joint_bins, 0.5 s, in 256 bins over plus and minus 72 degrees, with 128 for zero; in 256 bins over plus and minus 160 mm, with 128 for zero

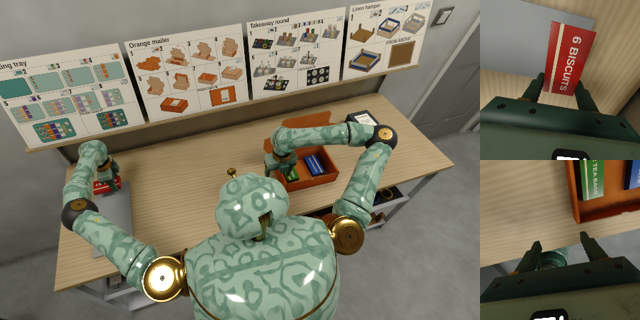R joints 137 46 -112 125 138 -95 102, 429 -183 163, 0 0 -100, 0 -100 0, 75. L joints 117 49 -119 56 136 -94 124, 621 469 75, 0 0 -100, 100 4 0, 57. Torso joints 200. Base. Camera -96 98 1007, 59 -15 -79, -25 -97 -1

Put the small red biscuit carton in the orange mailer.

128 128 128 128 128 128 128 174 144 142 132 187 122 120 122 111 128 128 128 128
